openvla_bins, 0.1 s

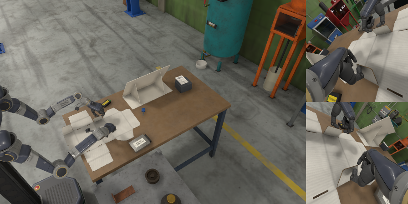R -320 229 1692, 8 57 82, 23 -81 54, 9, tips 23 31 105, 17 65 108, 6 43 74, -10 40 66, -21 40 60. L -417 113 1811, 23 73 64, -94 1 34, 9, tips 22 -31 105, 17 -66 108, 6 -44 74, -10 -41 66, -21 -39 60. Base. Camera 2186, -4 -72 -69

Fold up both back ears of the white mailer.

124 129 138 128 128 128 32 127 128 128 128 128 128 128 128 128 128 128 128 128 128 128 133 138 128 128 128 128 32 128 128 128 128 128 128 128 128 128 128 128 128 128 128 128 128 128 128
